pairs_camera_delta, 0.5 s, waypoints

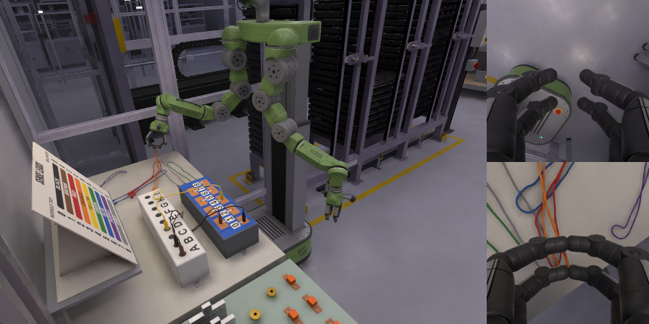R -472 -72 1521, -27 95 13, -93 -22 -30, 0, tips 18 -5 131, 18 5 132, -18 6 133, -18 -6 133. L 426 259 1367, 6 87 48, -49 45 -75, 24, tips 18 20 146, 18 -20 147, -18 -20 147, -18 20 147. Base. Camera 1586, -6 -87 -49

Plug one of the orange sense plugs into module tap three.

R: position x=+0 y=+53 z=+51 rotation rx=+15.3 ry=+3.8 rz=-6.2 grip=+1 thumb thumb_x=+0 thumb_y=+7 thumb_z=-5 index index_x=+0 index_y=-12 index_z=-8 middle middle_x=+0 middle_y=-13 middle_z=-8 ring ring_x=+0 ring_y=+13 ring_z=-8 | L: position x=+0 y=+0 z=+0 rotation rx=+0.1 ry=+0.0 rz=+0.0 grip=-1 index index_x=+0 index_y=+0 index_z=+0 middle middle_x=+0 middle_y=+0 middle_z=+0 ring ring_x=+0 ring_y=+0 ring_z=+0 | base forward=+0 left=+0 turn_left=+0.0
